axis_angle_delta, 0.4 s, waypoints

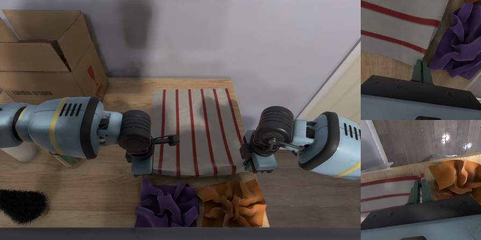R 407 -215 816, 0 -1 -100, -100 -4 0, 7. L 397 97 817, 1 -1 -100, -100 -4 0, 2. Base. Head 0 52. Camera 171 0 1344, 62 0 -78, 0 -100 0

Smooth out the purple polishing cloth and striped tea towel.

right position: -0.2 0.0 0.7; rotation: -0.55 0.77 -0.31 0.1; gripper: 0.6
left position: -0.1 0.0 0.6; gripper: 0.0
base: 0.0 0.0 0.0
